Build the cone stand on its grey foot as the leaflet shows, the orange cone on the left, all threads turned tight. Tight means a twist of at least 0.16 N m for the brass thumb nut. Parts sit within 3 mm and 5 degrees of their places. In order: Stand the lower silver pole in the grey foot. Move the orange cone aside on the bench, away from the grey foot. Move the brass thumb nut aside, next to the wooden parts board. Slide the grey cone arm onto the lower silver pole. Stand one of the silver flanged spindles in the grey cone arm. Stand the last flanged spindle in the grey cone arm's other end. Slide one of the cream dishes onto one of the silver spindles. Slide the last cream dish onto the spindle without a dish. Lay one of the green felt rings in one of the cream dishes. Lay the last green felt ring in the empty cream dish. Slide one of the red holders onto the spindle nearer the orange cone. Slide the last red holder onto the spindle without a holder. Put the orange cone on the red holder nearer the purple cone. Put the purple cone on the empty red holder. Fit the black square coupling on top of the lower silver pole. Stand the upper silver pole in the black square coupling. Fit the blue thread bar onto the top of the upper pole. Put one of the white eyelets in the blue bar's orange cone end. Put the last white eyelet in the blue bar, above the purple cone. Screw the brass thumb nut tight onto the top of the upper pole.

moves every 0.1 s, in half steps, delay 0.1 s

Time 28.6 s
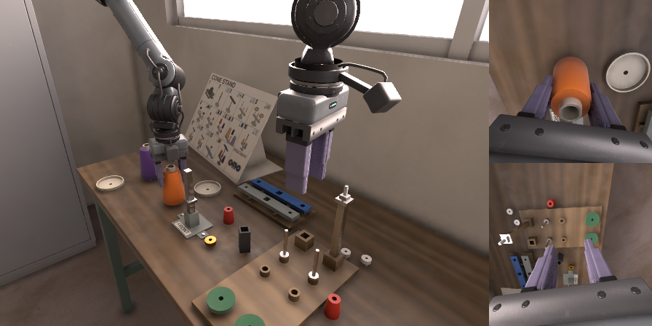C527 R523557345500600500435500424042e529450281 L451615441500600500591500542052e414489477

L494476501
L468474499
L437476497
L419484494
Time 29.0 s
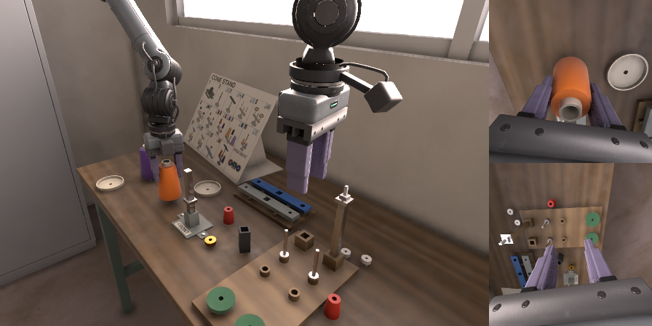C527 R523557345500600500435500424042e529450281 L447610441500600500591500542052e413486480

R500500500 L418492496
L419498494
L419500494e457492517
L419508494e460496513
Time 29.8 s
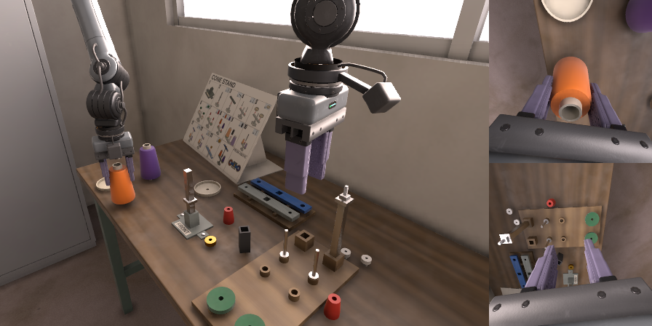C527 R523557345500600500435500424042e529450281 L416613439499600500591500542052e392486487

hold
L500498500
hold
L502500501500500500520
L500500500
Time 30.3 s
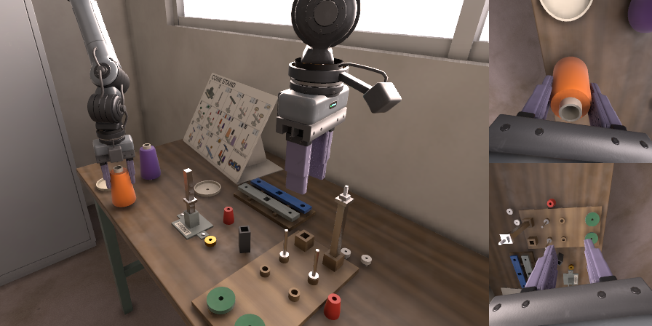C527 R523557345500600500435500424042e529450281 L416614439500600500591500542052e392487486

hold
L500500500
hold
hold
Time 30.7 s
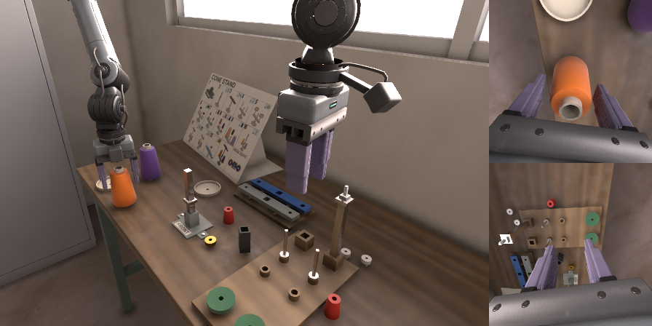C527 R523557345500600500435500424042e529450281 L416614439500600500591500542072e392487485

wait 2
R478518529500502500500 L500470500
R455534556500506500500 L500442500
R442540569500506500500 L498432506
R446538565500506500500 L499432504500500500522
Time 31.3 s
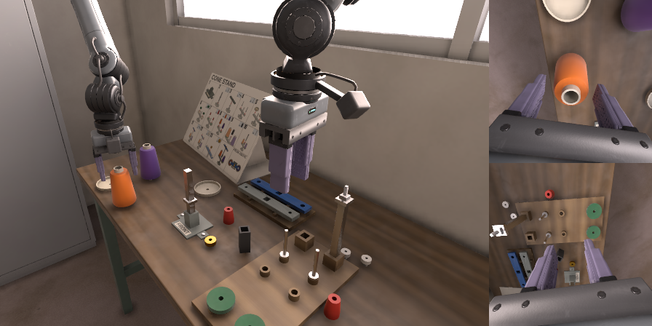C527 R517562353500600500433500426042e531455287 L416606439500600500591500542072e390484488

R447538563500506500500 L496430522500498500500e476452535
R445538566500506500500 L489430547500496500500e465440539
R444538568500506500500 L485430559e452436537
R446538565500506500500 L485430556500496500500e447436530
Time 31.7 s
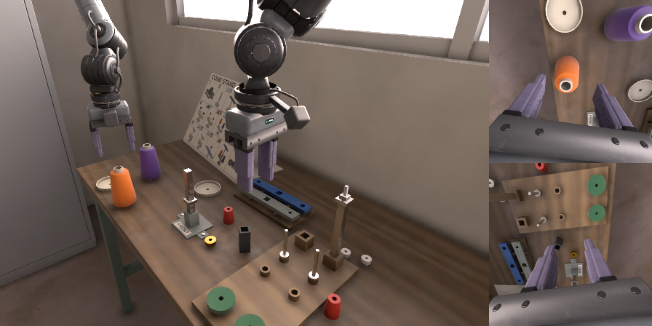C527 R505570368500600500430500429042e532467304 L414590446500600500590500543074e384474496

R447538563500506500500 L489430554e448436526
R448536566500508500500 L488430556500496500500e446436519
R446536565500508500500 L488430556500496500500
R446538565500506500500 L488430556500496500500
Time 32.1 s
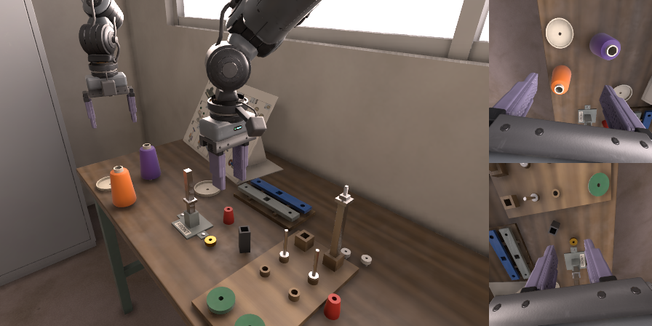C527 R493579382500600500426500433042e529478321 L412574458500600500589500546094e371459502

R447538563500506500500 L488432556499496502500
R451534561500506500500e465530566 L488430556499496502500
R469520537 L488430556500496500500
R492506511 L487436550500496500500
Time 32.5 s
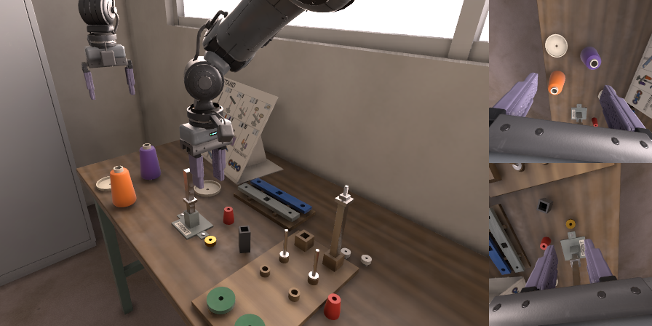C527 R482587396500600500423500436042e521487337 L409558471500600500588500548094e358446502

L494462528
hold
L500500500
R500500500
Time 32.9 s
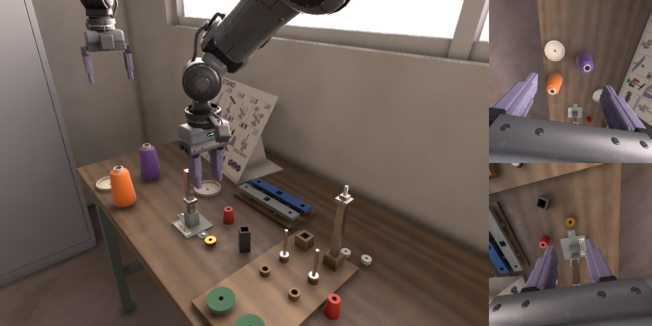C527 R482587396500600499423500436042e520488339 L407551476500600500587500549094e350441500

L500502500
R500508500e501506498 L500508500e503506502
R500520500e501518498 L500518500e502518501
R498530499e501532498 L500530500e500532500
R498540499e501540498 L500542500e502542501
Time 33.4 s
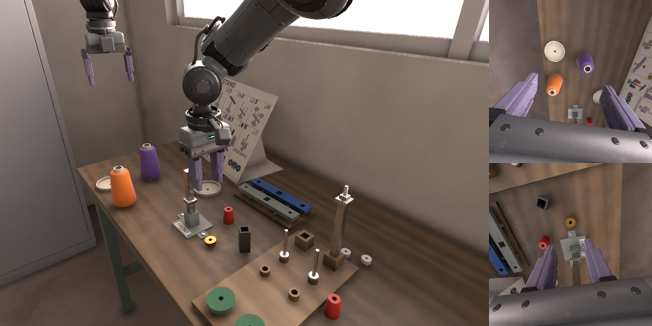C527 R482589396500600500423500436042e520489339 L407554476500600500587500549094e350443500

R500552500e498544499 L500552500e504546501
R502550501e498542499 L500550500e504544501
R500542500e500540497 L500542500e502540501
R500538500e501538498 L500538500e500540500
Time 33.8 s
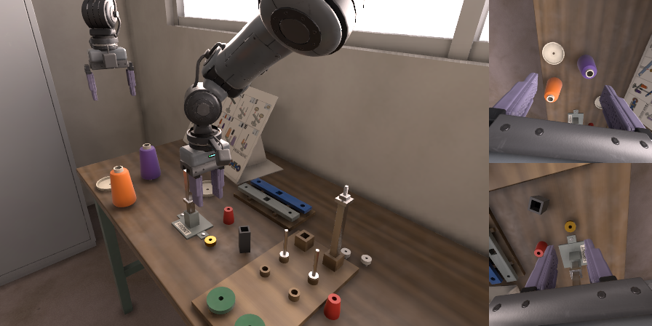C527 R481600396500600500423500436042e519499339 L407564476500600500587500549094e351452500

R500536500e501538498 L500536500e498538499
R500536500e501538498 L500536500e500538500
R500538500e501538498 L500538500e500540500
R500538500e501538498 L500538500e500540500
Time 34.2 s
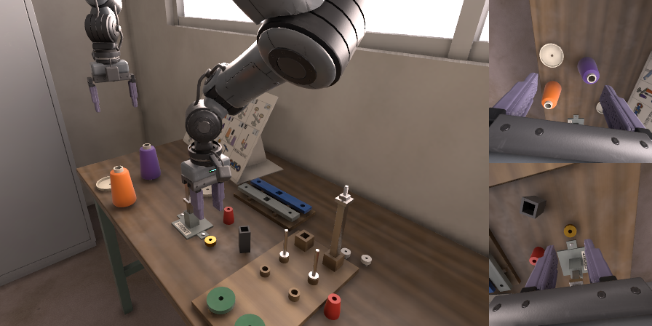C527 R481608396500600500423500436042e519508339 L407573476500600500587500549094e351461500

R500538500e501538498 L500538500e500538500
R500538500e501538498 L500538500e500538500
R500540500e501538498 L500538500e500540500
R500538500e503538500 L500536500e500538500
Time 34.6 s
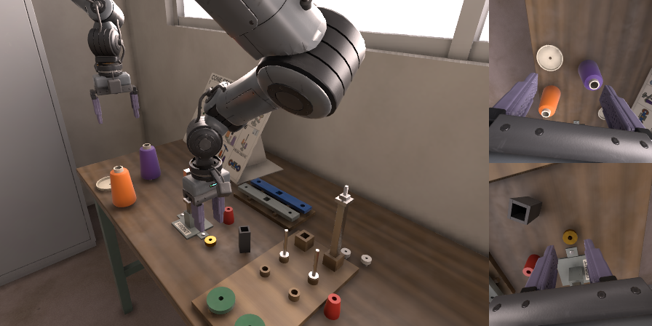C527 R481617396500600500423500436042e519516339 L407581476500600500587500549094e351469500

R500528500e506536499 L500530500e496536499
R500516500e505524496 L500516500e496524499
Re502508497 Le498508499
hold
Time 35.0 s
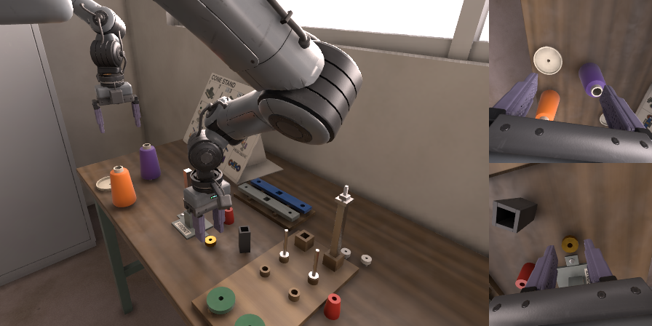C527 R481623395500600500423500436042e520524339 L407588476500600500587500549094e350477500

hold
L500502500
R500500500 L500502500
R500504500
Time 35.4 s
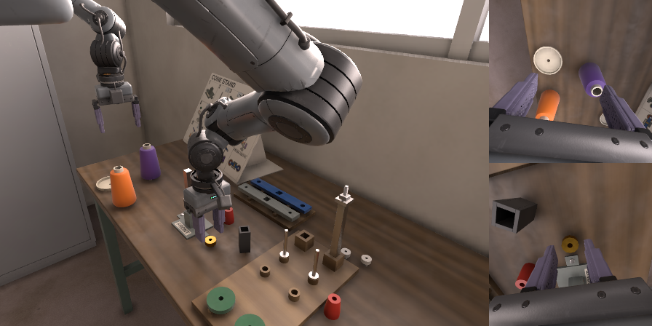C527 R481623396500600500423500436042e520524339 L407588476500600500587500549094e350477500

R502514501
R500524500
R500530500
R500526500
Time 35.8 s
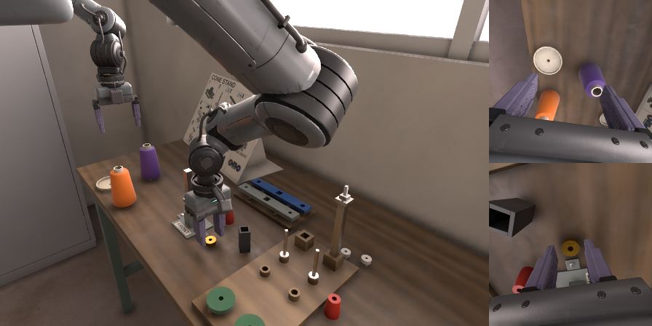C527 R482627396500600499423500436042e519525339 L407588476500600500587500549094e350477500

R498514499
hold
R500500500
R502500501502500501460
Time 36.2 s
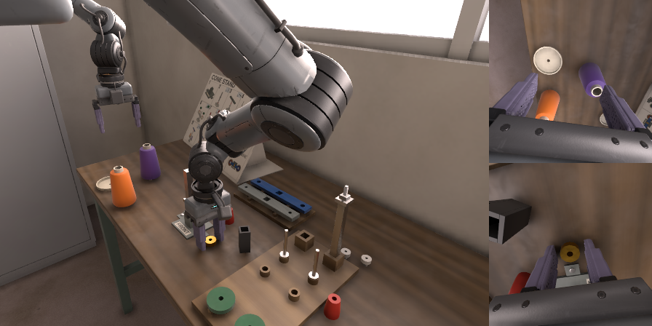C527 R481630396500600500423500436042e518526339 L407588476500600500587500549094e350477500

R502500501502500501460
R500500500500500500460
R500500500500500500465
hold
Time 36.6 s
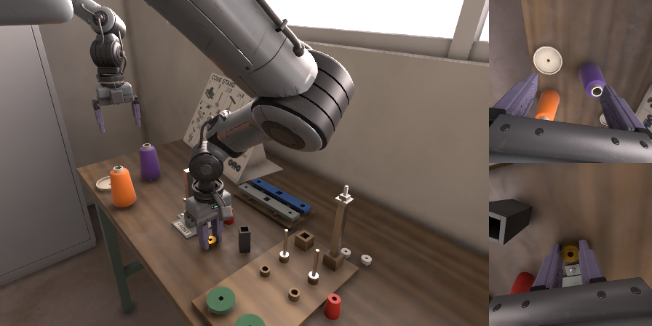C527 R482630396500600500423500436027e518526339 L407588476500600500587500549094e350477500

R500500500
hold
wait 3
R500488500
R504474505
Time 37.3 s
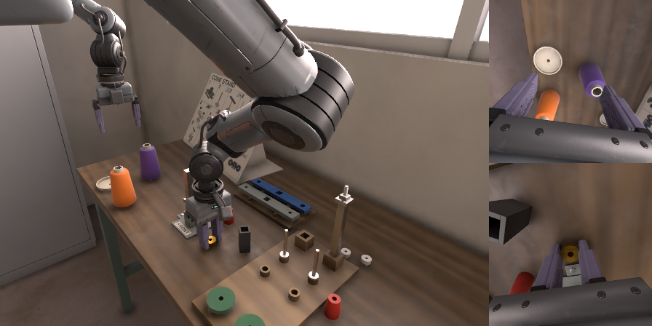C527 R481629396500600500423500436026e518526339 L407588476500600500587500549094e350477500

R525462529500494500500
R547458553498486499500
R567460561498484499500
R577472551500484500500e520462533
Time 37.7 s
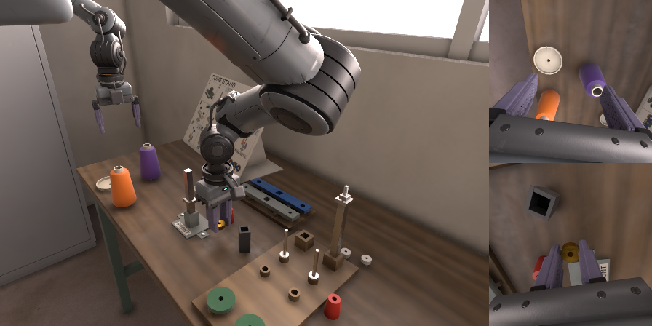C527 R489621404500600500428500431026e520522342 L407588476500600500587500549094e350477500

R588498526500482500500
R595520507500482500500
R592534484500484500500
R581538473501484498500
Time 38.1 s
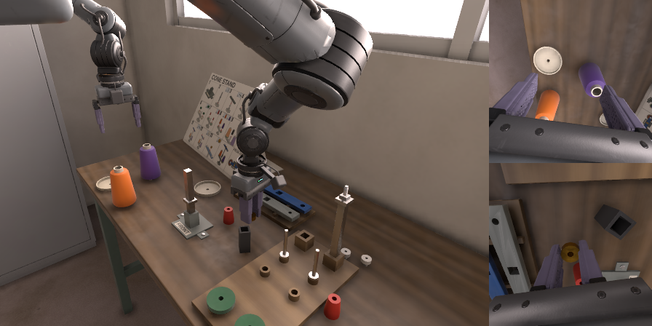C527 R508622408500600499437499422026e524516347 L407588476500600500587500549094e350477500

R549536479
R515530494
R499518502
hold
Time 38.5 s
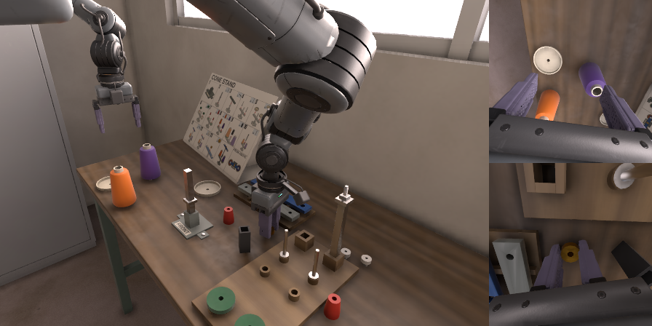C527 R517629405500600500442500419026e525516345 L407588476500600500587500549094e350477500

R501500498500500500500
hold
R500500500500500500510
R499498502500500500507
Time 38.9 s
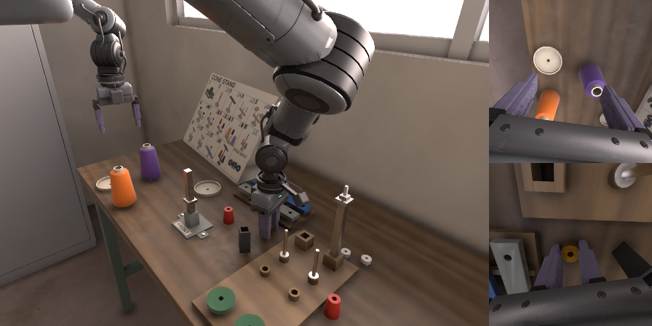C527 R517630405500600500442500419026e524517345 L407588476500600500587500549094e350477500

hold
R500500500
hold
hold
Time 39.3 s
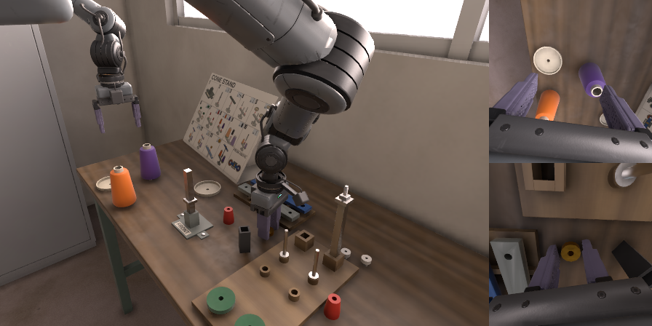C527 R517629405500600500442500419033e524516345 L407588476500600500587500549094e350477500

hold
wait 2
R500482500
R501464506500500500508
R501456531500506500500
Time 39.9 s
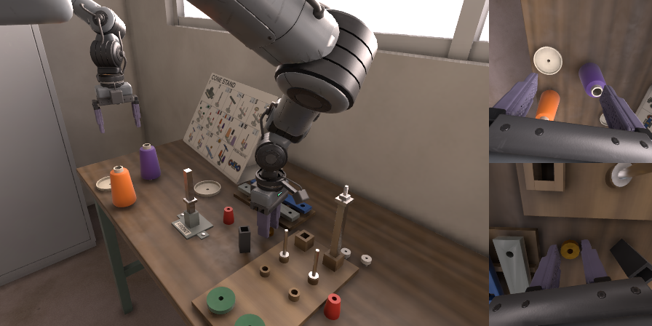C527 R517627405500600500442500419033e525516344 L407588476500600500587500549094e350477500

R501456558500514500500
R500470580500518500500
R501490588500518500500
R500498590500520500500
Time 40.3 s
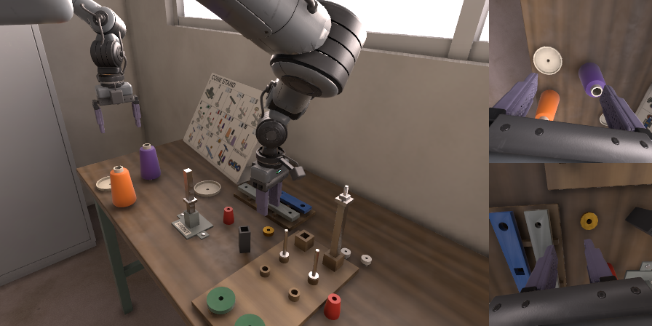C527 R517619419500600500433500425041e524513352 L408588476500600500587500549094e350477500

R500496583500518500500
R500496550500510500500
R501498516500504500500
hold
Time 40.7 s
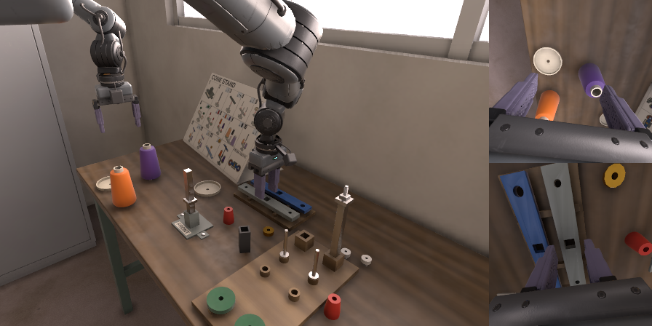C527 R517619433500600500426500433041e514513369 L407588476500600500587500549094e350477500

hold
R500510500
R500520500
R500530500
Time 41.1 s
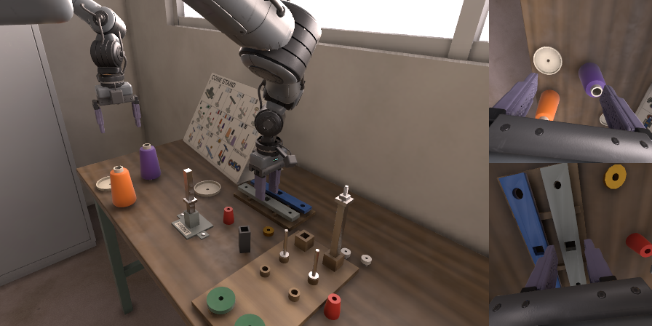C527 R517620433500600500426500433041e514513369 L407588476500600500587500549094e350477500

R502532501
R500522500
hold
hold
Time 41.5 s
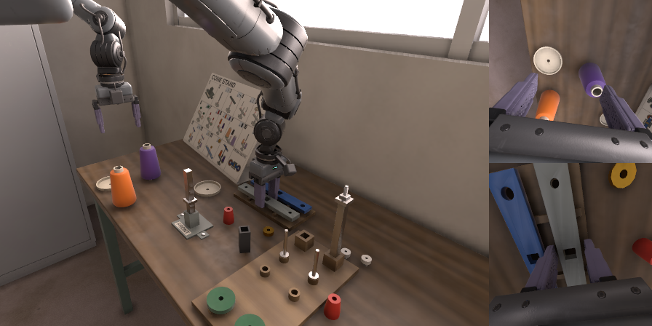C527 R517625433500600500426500433041e510516371 L407588476500600500587500549094e350477500

R503500500500500500460
R503500500500500500460
R500500500500500500460
hold
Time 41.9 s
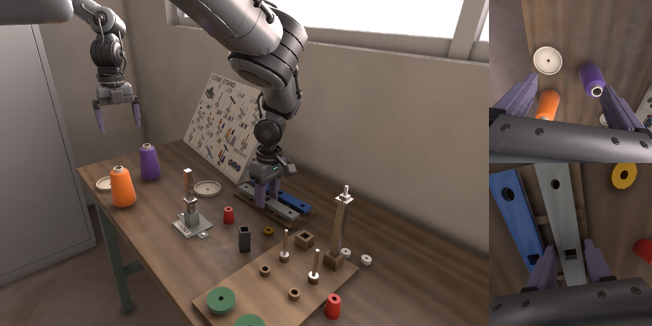C527 R518625433500600500426500433035e510516371 L407588476500600500587500549094e350477500

R500500500500500500490
R500500500500500500490
R500500500500500500490
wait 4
R500488500
R494474498
R470452490500502500500e540484467
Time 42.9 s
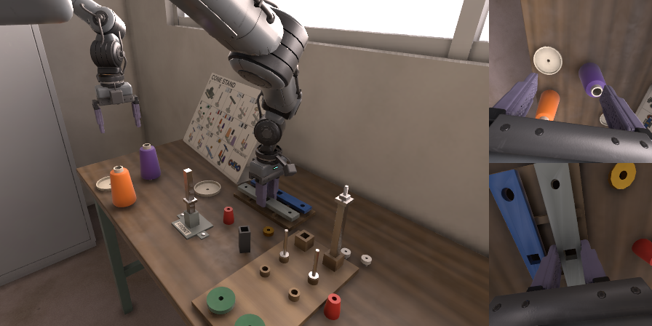C527 R517625433500600500426500433032e510515371 L407588476500600500587500549094e350477500

R443436477
R430430470500502500500
R427430470
R427430474e521482486
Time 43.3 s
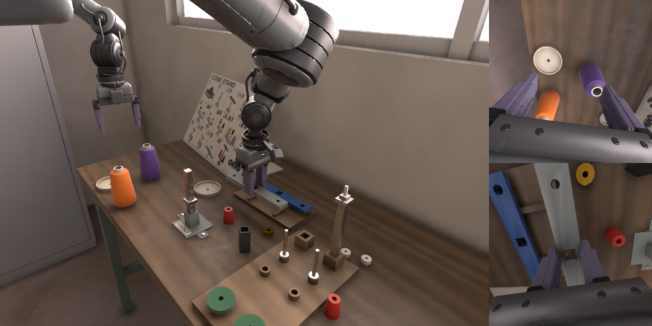C527 R507612428500600500425500434032e519513362 L407588476500600500587500549094e350477500

R428430476499502502500e524460505
R428432473e524444518
R426432472e521434529
R426428472500502500500e515424539
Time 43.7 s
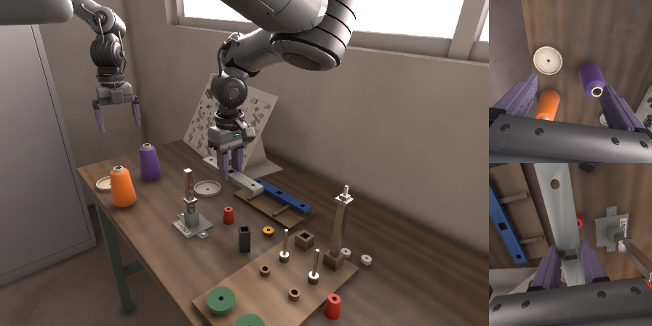C527 R491597422500600501424500435032e524505361 L407588476500600500587500549094e350477500

R426430472e506422545
R423462469497502500500e491436551
R423498469e478454556
R449520481e479474541
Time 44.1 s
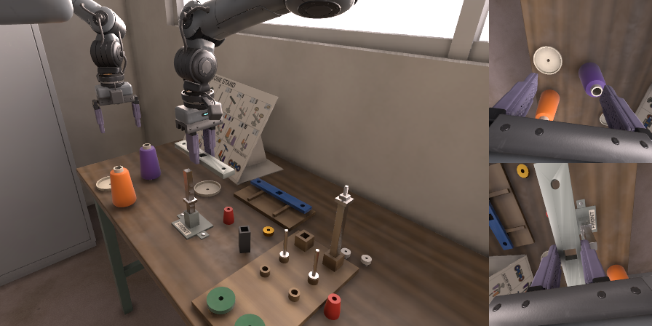C527 R474584416501600500423501436032e526490371 L408588476500600500587500549094e350477500

R484526495e488492519
R502516501
hold
R500500500
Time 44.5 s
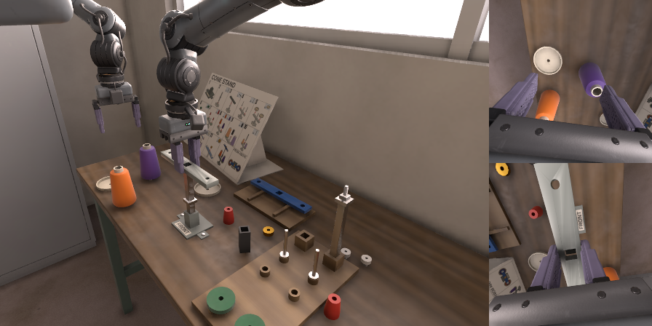C527 R468588413500600500423500436032e522487376 L408588476500600500587500549094e350477500

hold
hold
R500498500500502500500
hold
R499504502
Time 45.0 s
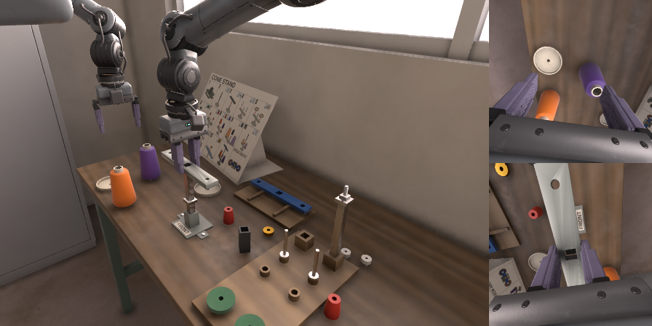C527 R468588413500600500423500437032e522487376 L407588476500600500587500549094e350477500

R499508502
R500510500
R501508498
hold
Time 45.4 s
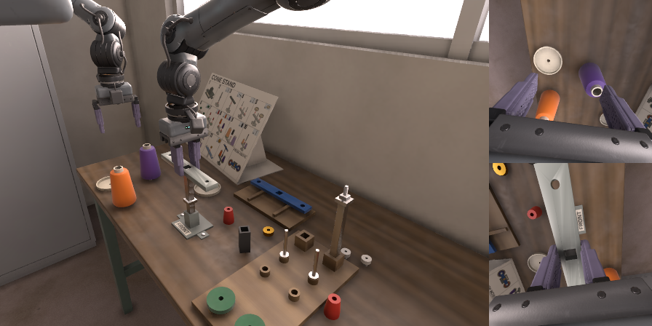C527 R468590413500600500423500437032e522488376 L407588476500600500587500549094e350477500

R502500501
hold
hold
R500522500
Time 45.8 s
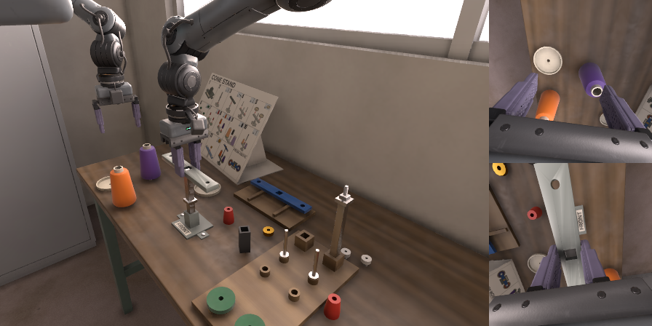C527 R468591413500600500423500437032e522489376 L407588476500600500587500549094e350477500

R500544500
R498552499
R498552499
R500550500
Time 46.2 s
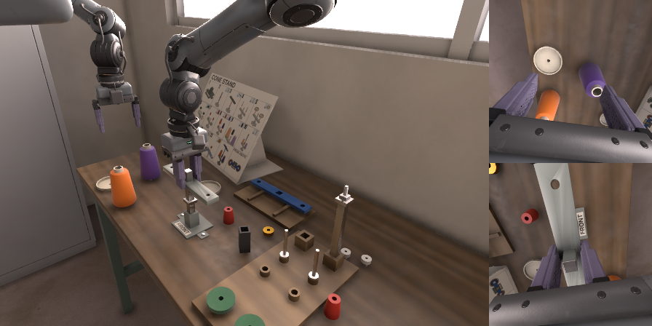C527 R468600413500600500423500437032e520494376 L407588476500600500587500549094e350477500

R500548500e489520502
R500534500e490514503
R502516501
R500504500
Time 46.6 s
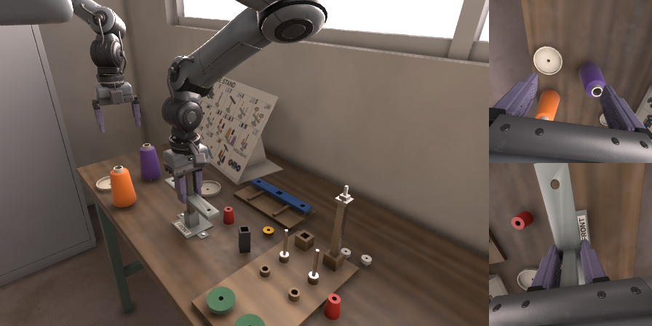C527 R468609413500600500423500437032e518499376 L407588476500600500587500549094e350477500

hold
hold
R500500500500500500510
hold
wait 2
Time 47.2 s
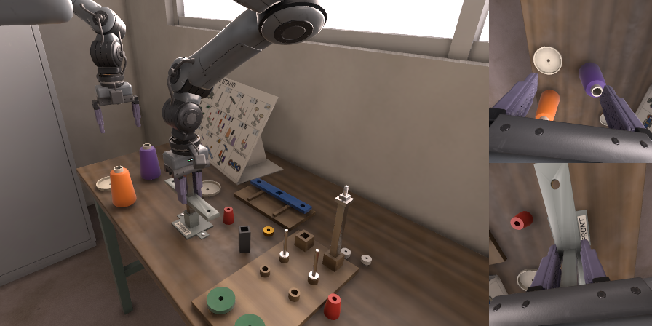C527 R468610413500600500423500437032e517500376 L407588476500600500587500549094e350477500

hold
hold
hold
hold
